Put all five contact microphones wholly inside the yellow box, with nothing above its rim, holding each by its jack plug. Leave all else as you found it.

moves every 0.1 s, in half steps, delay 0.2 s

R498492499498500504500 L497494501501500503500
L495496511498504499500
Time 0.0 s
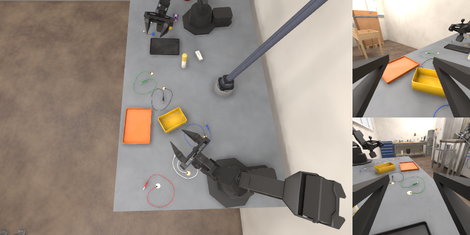C572 R474676412473508404404493527066 L503672281424509564565508576066

L489500526494512493495
L480504548490520487500
L471506564485528483489
L466510575480532481500
L466512581476534479493
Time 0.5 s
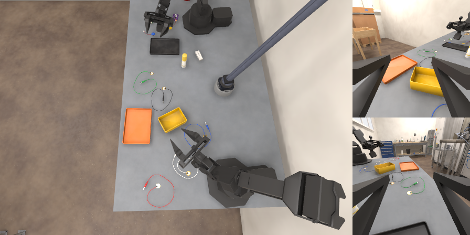C572 R474676412473508404404493527066 L502673283427513568569507572061

L465516583474534480500
L464518585473534482494
L463520587470534483500
L463520588469532485496
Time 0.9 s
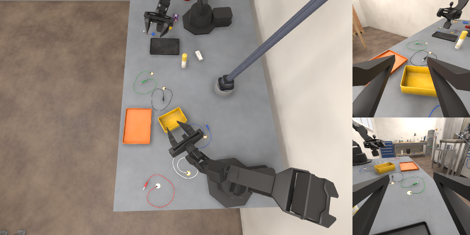C572 R474676412473508404404493527066 L498676295442529577581505559048

L462522590469532487500
L463526588468532489500
L465530587468534489500
L470534587465534490500
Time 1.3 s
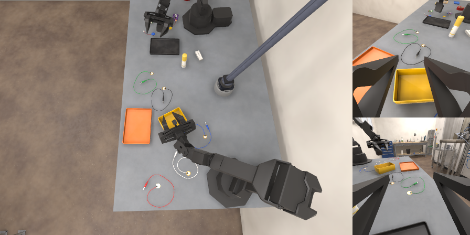C572 R474676412473508404404493527066 L493680308460546579590503544038

L474538587464534492500
L477542586464534493500
L482544579467532497500
L488542571470530498500
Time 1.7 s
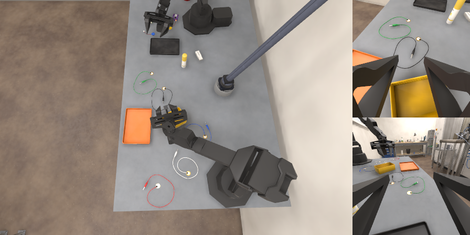C572 R474676412473508404404493527066 L489686320478562575596501528038

L493532553478522500500
L494516534487514501500
hold
L495494511
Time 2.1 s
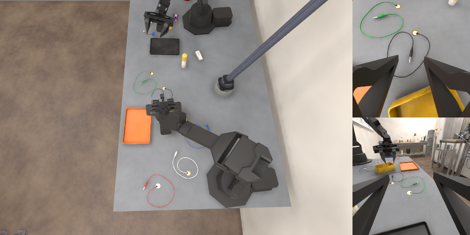C572 R474676412473508404404493527066 L487694331490575565599501513038

L496490509501502503493
L496504520497504501500
L493528536489508500487
L492550551481512499500
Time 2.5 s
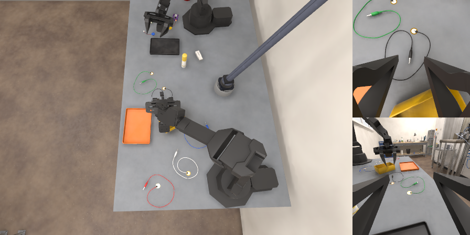C572 R474676412473508404404493527066 L487695332492577563600502510037

L492562555477516499500
L492556549480514500500
L492540536
L493524523
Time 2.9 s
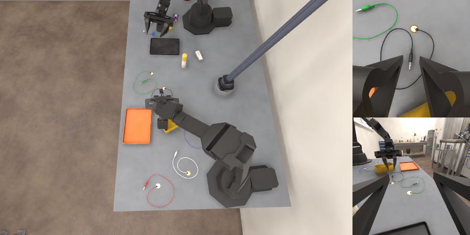C572 R474676412473508404404493527066 L486702337496582557600501505024

L495514513
L497506507
hold
L497496507501500503475
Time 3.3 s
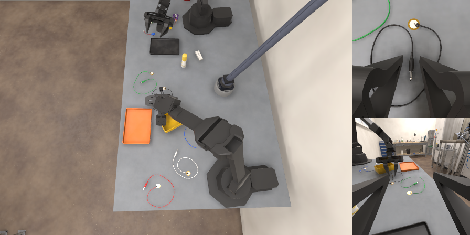C572 R474676412473508404404493527066 L486709341499586551600500501024

hold
hold
hold
hold
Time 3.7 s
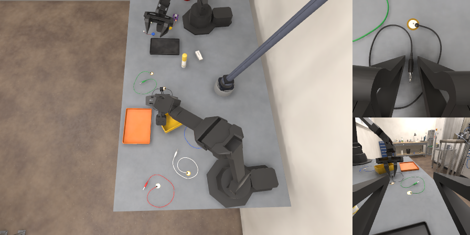C572 R474676412473508404404493527066 L487710341499586551600500500014

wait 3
L490458504504498506500
L487420505508498508500
L487380501512496507500
L486342498520494509500
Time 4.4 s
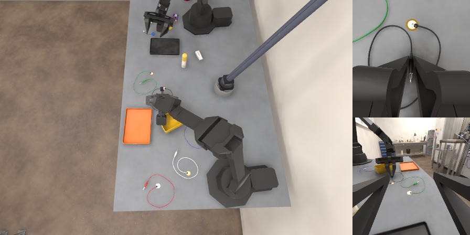C572 R474676412473508404404493527066 L487710341499586551600501501006

L488322497531490509500
L494322498539490510500
L501328498548490509500
L502330496552490511500
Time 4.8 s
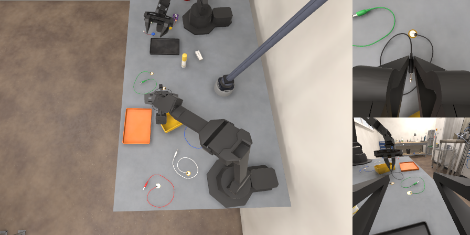C572 R474676412473508404404493527066 L486697340498583555600500503006

L502328496550490510500
L503324499547488511500
L507316503539490510500
L515310506530492511500
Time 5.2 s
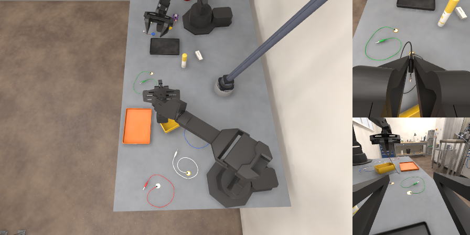C572 R474676412473508404404493527066 L486677340493569572600501508006

L517308507522494509500
L517304505517494511500
L519306501513494510500
L519310497511494511500
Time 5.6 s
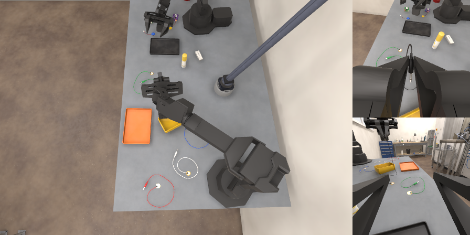C572 R474676412473508404404493527066 L487656341488558581599500514006

L516318498508492508500
L513328499506492507500
L513334501504492506500
L512342498504494506500
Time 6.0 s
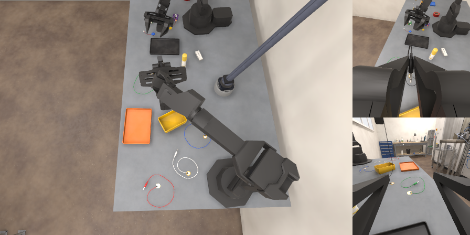C572 R474676412473508404404493527066 L488634342485556582598500518006

L515350476503494508500
L515362450503494508500
L515374428506494507500
L516384416506494507500
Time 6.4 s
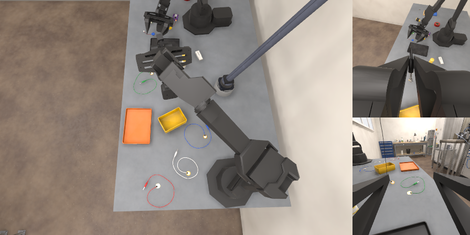C572 R474676412473508404404493527066 L489612342481555581597501522006

L521402413506494507500
L527422411504494506500
L529442410504494506500
L529456406504494506500
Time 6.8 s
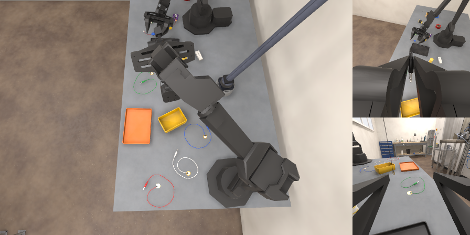C572 R474676412473508404404493527066 L489600333479556580597501525006

L529466406504494506500
L527470410505494504500
L526472413505492504500
L524474417
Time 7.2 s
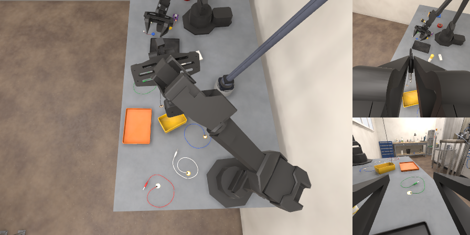C572 R474676412473508404404493527066 L491596320476556579596501528006

L523476419504494506500
L524476423504494506500
L524478432504494506500
L523480445
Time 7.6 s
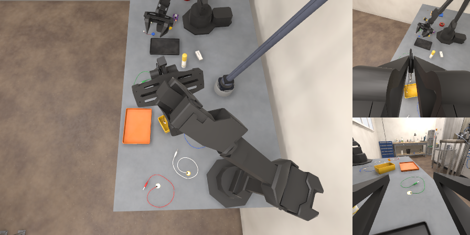C572 R474676412473508404404493527066 L492595308474556578595500532006

L522480464
hold
L518482488
L518482493
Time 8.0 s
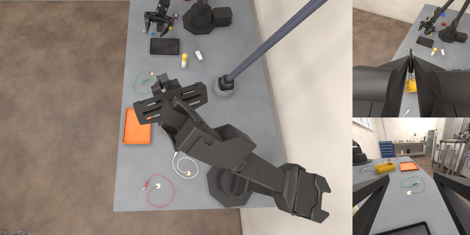C572 R474676412473508404404493527066 L493595300471556578594501534006

hold
hold
hold
hold
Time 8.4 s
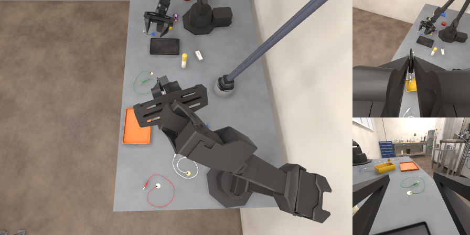C572 R474676412473508404404493527066 L493595299471556578594500535006

hold
hold
hold
hold
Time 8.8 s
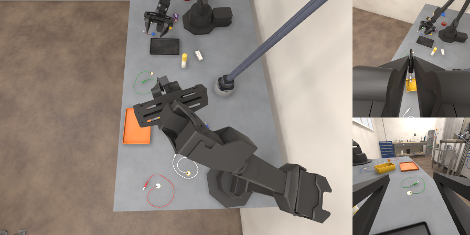C572 R474676412473508404404493527066 L493595299471556578594500535006

hold
hold
hold
hold
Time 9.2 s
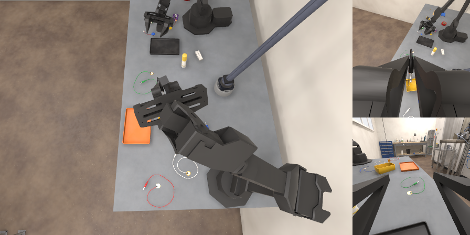C572 R474676412473508404404493527066 L493595299471556578594500535006

hold
hold
hold
hold
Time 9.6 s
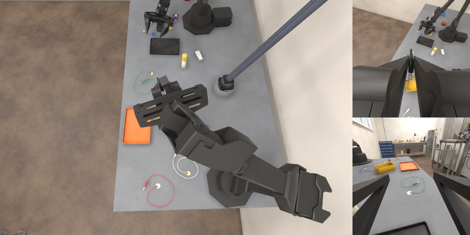C572 R474676412473508404404493527066 L493595299471556578594500535006

hold
L530488495503500508500
L542498498
L552510505
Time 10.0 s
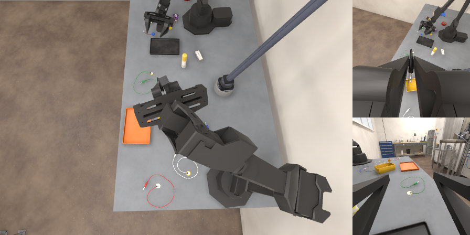C572 R474676412473508404404493527066 L493595299471556578594500535006

L560524512
L566540524502500505500
L576554532
L589556535
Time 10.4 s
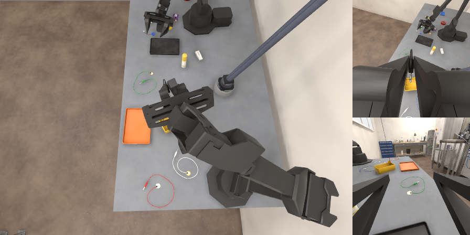C572 R474676412473508404404493527066 L497599300471556578594501535006

L600552536
L599544533
L586542532503500503500
L551550534
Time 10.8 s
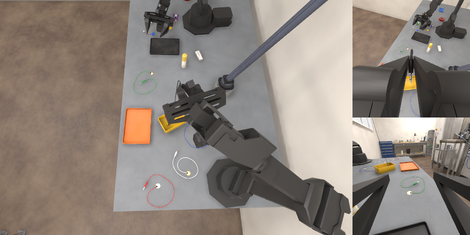C572 R474676412473508404404493527066 L508609306471556577594501535006

L513556536500500500500
L474556521
L446552503500498500500
L431546479
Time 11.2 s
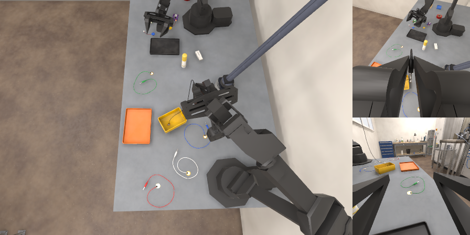C572 R474676412473508404404493527066 L517618311471556577594501535006

L426538458
L424538444503496499500
L422544439
L416556441503494497500
